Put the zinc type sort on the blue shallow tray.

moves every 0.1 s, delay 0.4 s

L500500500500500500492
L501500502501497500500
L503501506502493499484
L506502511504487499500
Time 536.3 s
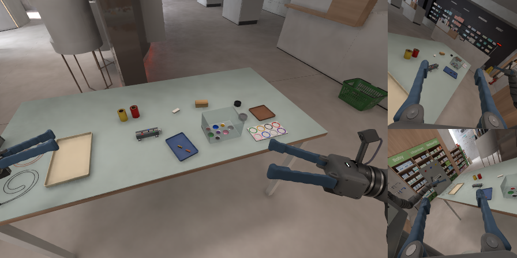C545 R544587316408507539539538584124e600633224 L393600342573507568565461434124e362605216

L508502517506482499484
L510503520507478500500
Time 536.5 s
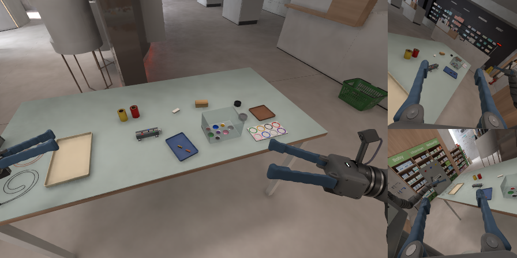C545 R544587316408507539539538584124e600633223 L393600342573507568565461435124e362605216

L511503523507475500492
L512503523506476501500
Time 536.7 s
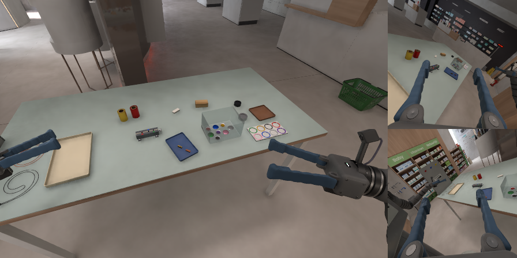C545 R544587316408507539539538584124e600633223 L394600344569506572568462438108e363607215

L511503522506477502492
L511503521504480502500e487484501
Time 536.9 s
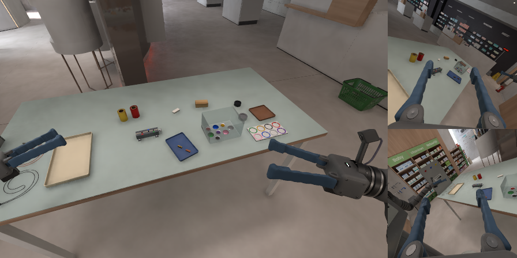C545 R544587316408507539539538584124e600633223 L395601347561503579574464444101e367611213

L509503517503484502492e467459507
L514500515503489501500e451435519
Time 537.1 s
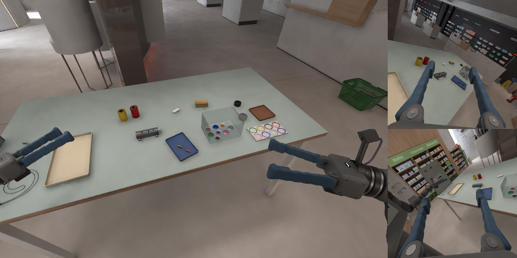C545 R544587316408507539539538584124e600633224 L397602350550500587581466453093e370614212

L512501511503491501492e445416531
L506503510502489502500e456425535
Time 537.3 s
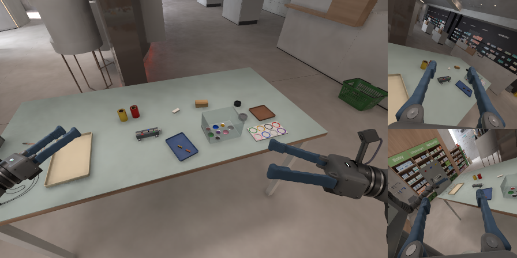C545 R544587316408507539539538584124e600633224 L399602354540499592587468462085e369614211

L501506511501487503492
L501509515499484504500
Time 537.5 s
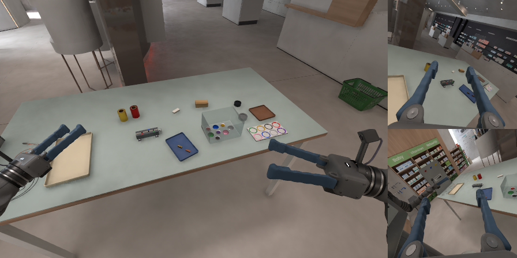C545 R544587316408507539539538584124e600633224 L400603357533498594589469468077e363605213

L507511520498483505492
L513514526496481506500
